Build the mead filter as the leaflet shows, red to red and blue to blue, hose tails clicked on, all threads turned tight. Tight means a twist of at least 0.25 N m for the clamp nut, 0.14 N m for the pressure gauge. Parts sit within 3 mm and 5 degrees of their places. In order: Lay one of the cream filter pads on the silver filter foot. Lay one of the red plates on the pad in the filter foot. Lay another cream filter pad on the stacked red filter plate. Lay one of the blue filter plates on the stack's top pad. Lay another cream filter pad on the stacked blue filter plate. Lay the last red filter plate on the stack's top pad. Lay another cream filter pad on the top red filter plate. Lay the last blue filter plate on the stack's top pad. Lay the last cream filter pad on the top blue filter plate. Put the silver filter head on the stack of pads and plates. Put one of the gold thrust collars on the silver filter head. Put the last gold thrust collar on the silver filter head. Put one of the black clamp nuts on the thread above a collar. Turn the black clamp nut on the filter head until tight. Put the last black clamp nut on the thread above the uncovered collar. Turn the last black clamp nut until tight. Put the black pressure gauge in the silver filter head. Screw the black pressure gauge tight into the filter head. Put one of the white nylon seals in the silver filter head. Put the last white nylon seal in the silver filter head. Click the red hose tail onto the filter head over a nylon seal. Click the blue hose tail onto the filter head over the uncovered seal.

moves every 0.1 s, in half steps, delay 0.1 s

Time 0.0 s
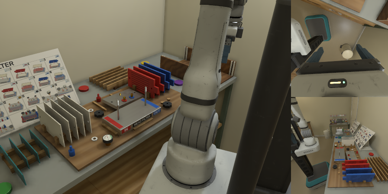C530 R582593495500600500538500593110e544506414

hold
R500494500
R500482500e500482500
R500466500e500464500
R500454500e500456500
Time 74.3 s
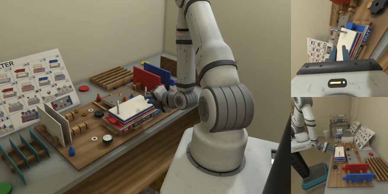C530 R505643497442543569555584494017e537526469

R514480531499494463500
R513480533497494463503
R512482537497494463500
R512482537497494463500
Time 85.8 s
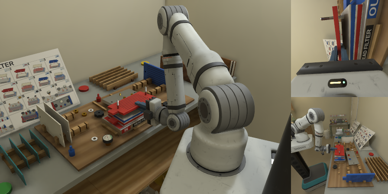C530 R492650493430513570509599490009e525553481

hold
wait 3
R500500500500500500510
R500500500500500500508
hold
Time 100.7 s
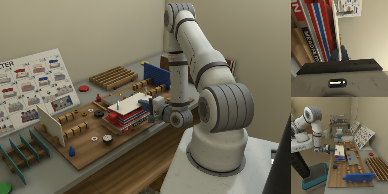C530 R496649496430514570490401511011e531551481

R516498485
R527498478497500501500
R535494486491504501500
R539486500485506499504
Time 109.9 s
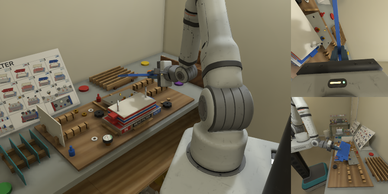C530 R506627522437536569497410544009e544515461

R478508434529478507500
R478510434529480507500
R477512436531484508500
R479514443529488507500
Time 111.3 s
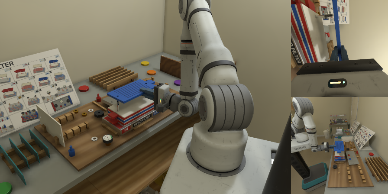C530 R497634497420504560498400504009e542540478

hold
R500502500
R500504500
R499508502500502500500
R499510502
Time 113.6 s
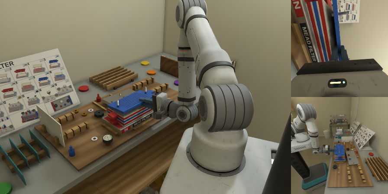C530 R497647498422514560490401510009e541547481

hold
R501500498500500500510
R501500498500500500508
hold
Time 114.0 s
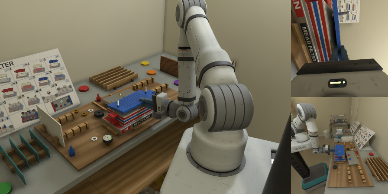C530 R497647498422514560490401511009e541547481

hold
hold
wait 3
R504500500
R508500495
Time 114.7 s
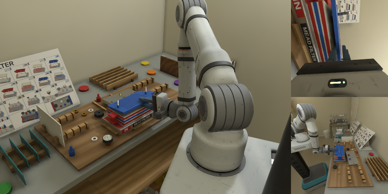C530 R497647497422514560490401511018e541547481

R520498486
R527496478498500499500
R523492479489500500500
R513486483481500499500
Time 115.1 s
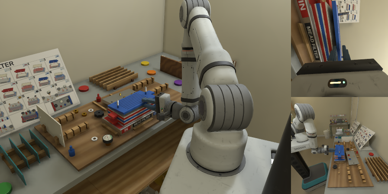C530 R500647495422515560490401511018e545547482

R498482489474502496500
R487478495468504494500
R480476497464504493500
R476478495462506492500
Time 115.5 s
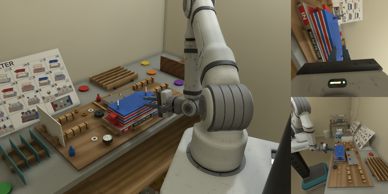C530 R501643492423527557488405529017e545535476

R475478493463508490500
R471478491465510491503
R469480491465512491500
R466482489466514489500
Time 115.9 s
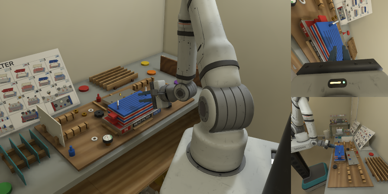C530 R495638491428547552486418555017e537518462

R462482488468516490500
R458482486469518491500
R456484486469520491500
R451486483469522491500
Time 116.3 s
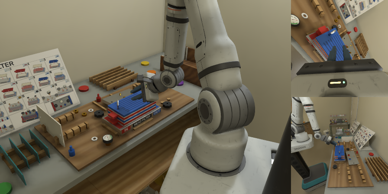C530 R487635488438563546488435575020e529505446

R445488481471524491500
R443492481473524492500
R439494479473524492500
R435494480473526492500
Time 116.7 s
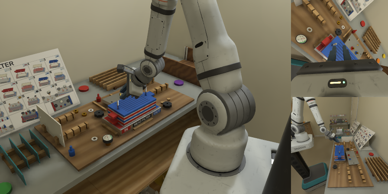C530 R475632485450576540499453588020e523500434

R429496477475526493500
R426498474477528493500
R424500473478528491500
R423502473478528491500
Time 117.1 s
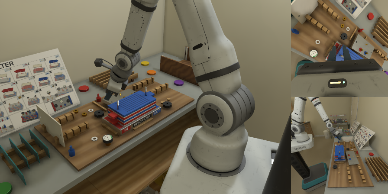C530 R460631480461586534516470594020e515499427

R420504474478528490500
R418506473478530490500
R416504473480530490500
R417504475480530490500
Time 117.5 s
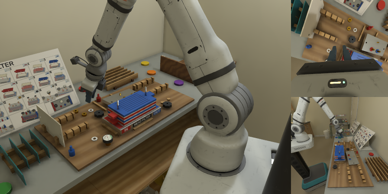C530 R443632474475593525535484592020e504504424

R417506477481530488500
R417508477479530488500
R415506476479528488500
R417506477481528488500
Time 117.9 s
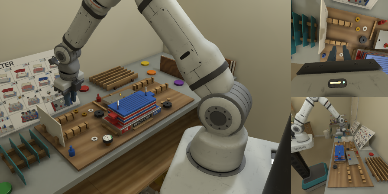C530 R424633469488598515554494584020e491513425

R424508480483526489500
R434510481482522491500
R456514487488514493500
R477518493494508498500
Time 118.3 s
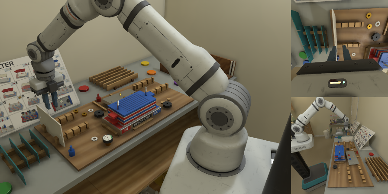C530 R408635464498600503569499572020e479526426

R493514497
R500506500500500500500
R499502502
hold
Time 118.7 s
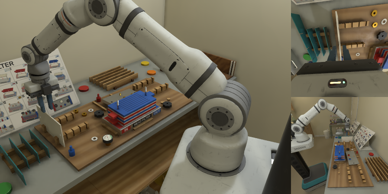C530 R405638463500600500572500570020e476530427

R500500500
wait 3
R502502501
R503508499
R503522499
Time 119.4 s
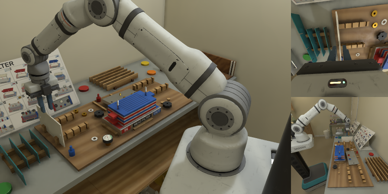C530 R405639463500600500572500570020e476531427

R501534498500500500496
R501540498
R501538498
R503526499
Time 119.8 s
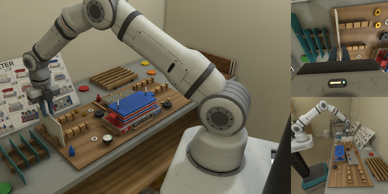C530 R405645463500600500572500570016e474534428

R502512501
R500504500
hold
R500500500500500500484
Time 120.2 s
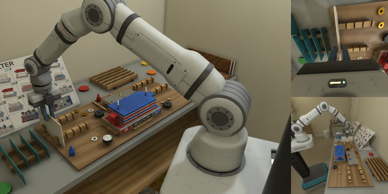C530 R405649463500600500572500570016e473536429

hold
hold
hold
hold
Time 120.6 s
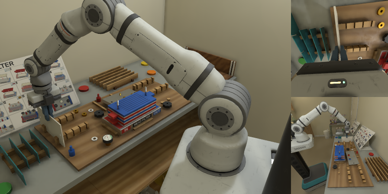C530 R405649463500600500572500570004e473536429

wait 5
R503498499
hold
hold
hold
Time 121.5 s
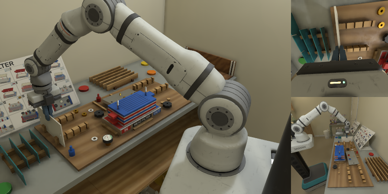C530 R405649463499600500572500570003e473535429

R500494500
R502488501
R502470501
R506454502501502503500
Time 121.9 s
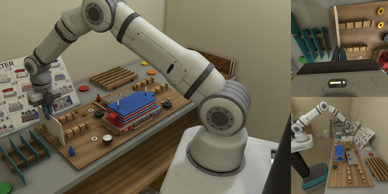C530 R405647463500600500572500570003e474535428

R515450506506508507500
R526456510509514510500
R536466513513518516500
R541474516514522520500
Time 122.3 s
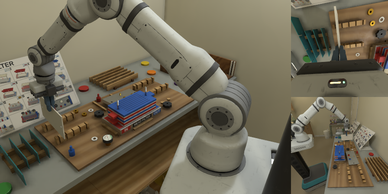C530 R409637464494600505576502565003e479526427

R545478517514524525500
R546480520514522525500
R545482517512520526500
R545482517509520527500
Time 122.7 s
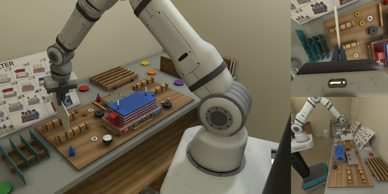C530 R418633468478596518585510552003e490514424

R546484520508520529500
R547486518506520530500
R547486518506520530500
R546486520504520529500
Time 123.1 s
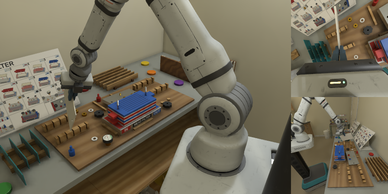C530 R428629472461588528588527539003e499506423

R546488520503518531500
R548490520501516532500
R549492518501516532500
R549494518501518532500
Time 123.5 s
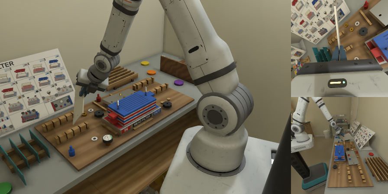C530 R439627476446576535584547528003e507502425

R549496518499518532500
R550496519496516533500
R551498517496514533500
R551498517496516533500
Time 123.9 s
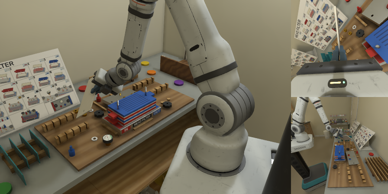C530 R450626480434562542573566517003e512502430

R553500518496516533500
R553502518496516533500
R553504518496516533500
R553506518496516533500
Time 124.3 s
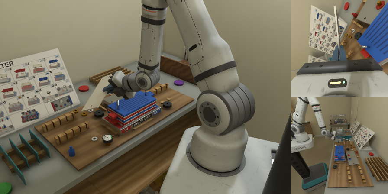C530 R460626484427548548558581509003e515506440

R555506519496516533500
R556508517498516533500
R558508518499518532500
R558510518499518532500
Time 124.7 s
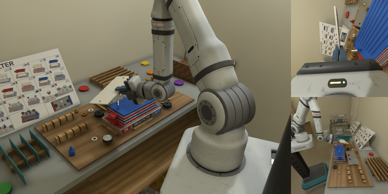C530 R474628488423529557535594500003e518516454

R561510519499518532500
R561512519501518532500
R558516516502516529500
R549518512502514522500
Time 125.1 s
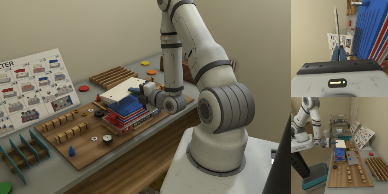C530 R487630491427511567512599496003e523530468

R531516508501508515500
R516516504502504507500
R504510501501502503500
R500506500
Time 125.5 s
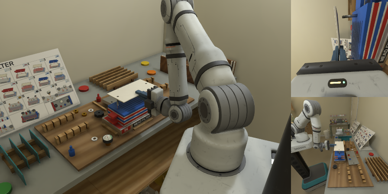C530 R493634493430504571502600497003e527542476

hold
R500500500
hold
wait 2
R500502500
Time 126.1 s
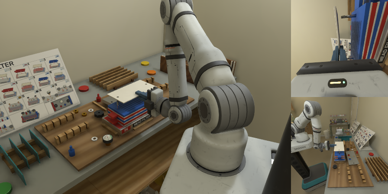C530 R493635493430504571502600497003e527543477

R499504502
R499510502
R497514501
R498514499
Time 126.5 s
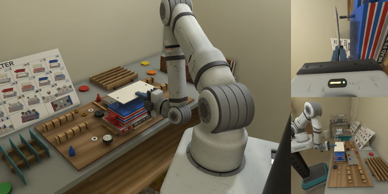C530 R493636493430504571502600497003e527544477

R500512500
R500510500
hold
hold
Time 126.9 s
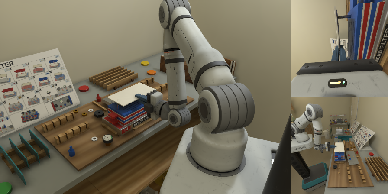C530 R492639493430504571502600497003e526547479

hold
R500508500497500497500
R500516500494500493500
R500524500491500490500
R500530500489500489500
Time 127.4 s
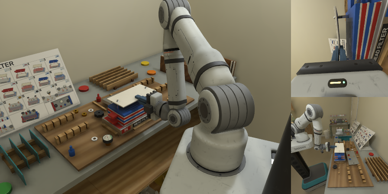C530 R492640493430507571505600495003e526547478

R500524500492500493500
R500512500
R500504500
hold
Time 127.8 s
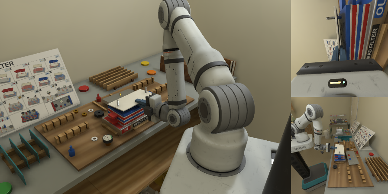C530 R492645493431514570510599489003e526548479

R500500500
hold
R500500500500500500510
R500498500500500500508
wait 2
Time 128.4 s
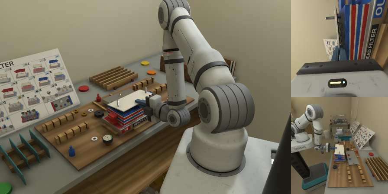C530 R492645493431515570510599489007e525548479

hold
hold
R503500497
R510500491
R520500482
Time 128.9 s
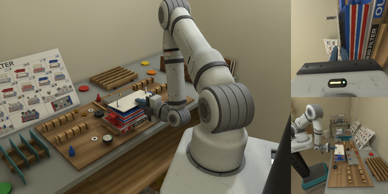C530 R493645493431514570510599489011e526548479

R528500476499500497506
R534498489500502489500
R535494509501502479514
R534492530502502471500
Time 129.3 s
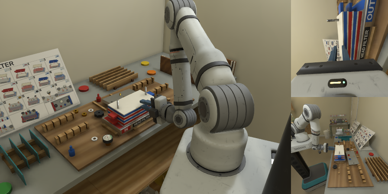C530 R499645490432518571515598489020e531548480

R534490541500504466510
R532488546499504463500
R530488546500502461510
R528488545500500461500
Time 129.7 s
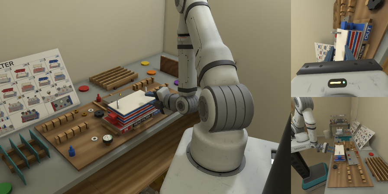C530 R506643499440535572539591489038e538533474

R528488545497500463512
R525486546495500462500
R523486545493500461515
R518488543493500463500
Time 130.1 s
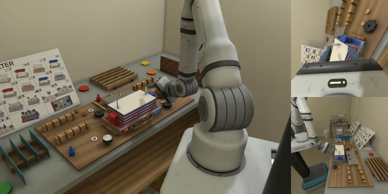C530 R512640508452552571563576487059e541518463

R513488544490498464517
R508490546487498465500
R505490544487498467513
R497494542484496468500
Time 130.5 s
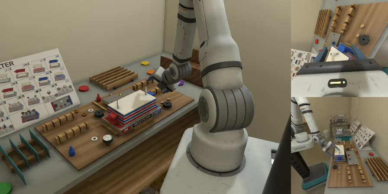C530 R514638518467568566581556483085e539509454

R490496539482496469500
R477500538476496472500
R466506538473496475500
R455512539470496478500
